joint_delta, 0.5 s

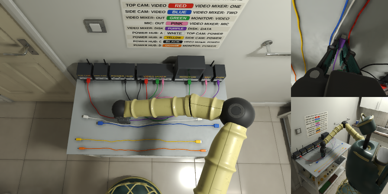R joints 106 28 61 116 -86 -65 -5, 622 -12 22, 1 0 -100, 100 -3 1, 16. Torso joints 611. Base. Camera 371 -115 1119, 33 -1 -94, -4 -100 0

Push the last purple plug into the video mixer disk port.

R553562507496555464598484 B500500500
